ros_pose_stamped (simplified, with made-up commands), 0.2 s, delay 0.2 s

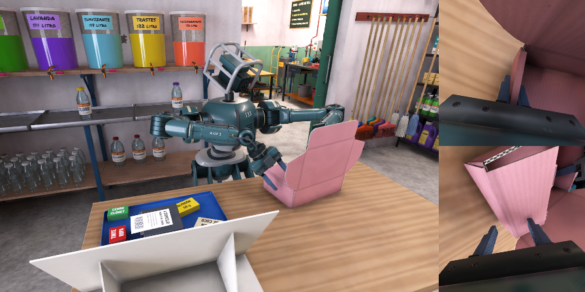R 507 33 939, 38 55 -75, -12 83 55, 63. L 477 288 877, 43 7 -90, 17 -99 0, 9. Base. Camera 1210 -424 1429, -87 27 -40, 30 95 0
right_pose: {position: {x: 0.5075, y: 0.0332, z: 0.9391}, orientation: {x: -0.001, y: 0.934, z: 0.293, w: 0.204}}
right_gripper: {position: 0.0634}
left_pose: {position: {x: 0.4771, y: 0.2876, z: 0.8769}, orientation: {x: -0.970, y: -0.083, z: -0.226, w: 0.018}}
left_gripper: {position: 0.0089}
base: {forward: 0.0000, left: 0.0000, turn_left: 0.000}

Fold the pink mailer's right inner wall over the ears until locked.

right_pose: {position: {x: 0.5150, y: 0.0595, z: 0.9349}, orientation: {x: -0.040, y: 0.964, z: 0.143, w: 0.221}}
right_gripper: {position: 0.0635}
left_pose: {position: {x: 0.4765, y: 0.2869, z: 0.8776}, orientation: {x: -0.970, y: -0.077, z: -0.230, w: 0.014}}
left_gripper: {position: 0.0056}
base: {forward: 0.0002, left: 0.0000, turn_left: 0.000}
